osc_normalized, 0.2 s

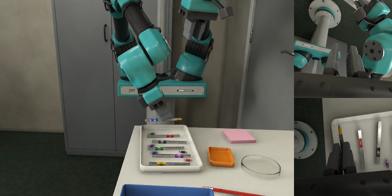R 726 -22 63, -4 50 -86, 100 7 -1, 6. L 718 50 309, -30 -16 -94, 34 -94 6, 19. Camera 1480 -78 347, -96 0 -29, 0 100 0

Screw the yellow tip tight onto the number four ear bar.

[0.000, 0.002, -0.073, -0.005, -0.003, -0.001, 0.99, 0.000, 0.001, 0.000, 0.000, 0.000, 0.000, 0.61]
